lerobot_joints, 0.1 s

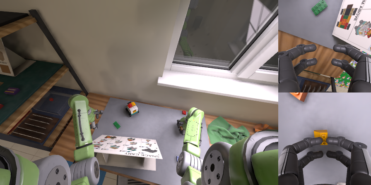R joints 30 -26 56 54 150 104 -67, 379 -357 30, 0 5 -100, -100 -7 0, 6, tips 18 -11 131, 18 11 130, -18 11 130, -18 -11 130. L joints 15 -31 65 75 55 -142 45, 407 286 180, -1 0 -100, -100 -9 1, 34, tips 19 25 130, 18 -25 131, -18 -25 130, -18 24 130. Torso joints 819. Base. Camera 107 -4 879, 61 -3 -79, -5 -100 0
{"right_j1.pos": 29.9, "right_j2.pos": -25.8, "right_j3.pos": 55.9, "right_j4.pos": 54.5, "right_j5.pos": 150.0, "right_j6.pos": 103.5, "right_j7.pos": -66.5, "right_grip.pos": 5, "right_thumb_x.pos": 18.2, "right_thumb_y.pos": -11.1, "right_thumb_z.pos": 130.6, "right_index_x.pos": 18.4, "right_index_y.pos": 11.2, "right_index_z.pos": 130.5, "right_middle_x.pos": -18.4, "right_middle_y.pos": 11.2, "right_middle_z.pos": 130.3, "right_ring_x.pos": -18.4, "right_ring_y.pos": -11.1, "right_ring_z.pos": 130.3, "left_j1.pos": 15.1, "left_j2.pos": -30.8, "left_j3.pos": 65.3, "left_j4.pos": 75.3, "left_j5.pos": 55.3, "left_j6.pos": -142.1, "left_j7.pos": 45.4, "left_grip.pos": 27, "left_thumb_x.pos": 18.8, "left_thumb_y.pos": 25.0, "left_thumb_z.pos": 130.2, "left_index_x.pos": 18.4, "left_index_y.pos": -25.3, "left_index_z.pos": 130.6, "left_middle_x.pos": -18.4, "left_middle_y.pos": -24.8, "left_middle_z.pos": 130.2, "left_ring_x.pos": -18.4, "left_ring_y.pos": 24.2, "left_ring_z.pos": 130.1, "t1.pos": 818.7, "forward.pos": 0.0, "left.pos": 0.0, "turn_left.pos": 0.0}

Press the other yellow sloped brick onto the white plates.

{"right_j1.pos": 29.9, "right_j2.pos": -25.7, "right_j3.pos": 55.8, "right_j4.pos": 54.3, "right_j5.pos": 150.0, "right_j6.pos": 103.4, "right_j7.pos": -66.5, "right_grip.pos": 0, "right_thumb_x.pos": 18.2, "right_thumb_y.pos": -7.1, "right_thumb_z.pos": 130.6, "right_index_x.pos": 18.4, "right_index_y.pos": 7.2, "right_index_z.pos": 130.5, "right_middle_x.pos": -18.4, "right_middle_y.pos": 7.7, "right_middle_z.pos": 130.3, "right_ring_x.pos": -18.4, "right_ring_y.pos": -7.6, "right_ring_z.pos": 130.3, "left_j1.pos": 15.1, "left_j2.pos": -30.7, "left_j3.pos": 65.3, "left_j4.pos": 75.2, "left_j5.pos": 55.3, "left_j6.pos": -142.2, "left_j7.pos": 45.4, "left_grip.pos": 27, "left_thumb_x.pos": 18.9, "left_thumb_y.pos": 25.4, "left_thumb_z.pos": 130.7, "left_index_x.pos": 18.4, "left_index_y.pos": -25.8, "left_index_z.pos": 130.3, "left_middle_x.pos": -18.4, "left_middle_y.pos": -24.6, "left_middle_z.pos": 130.2, "left_ring_x.pos": -18.4, "left_ring_y.pos": 24.0, "left_ring_z.pos": 130.1, "t1.pos": 818.7, "forward.pos": 0.0, "left.pos": -0.1, "turn_left.pos": 0.0}
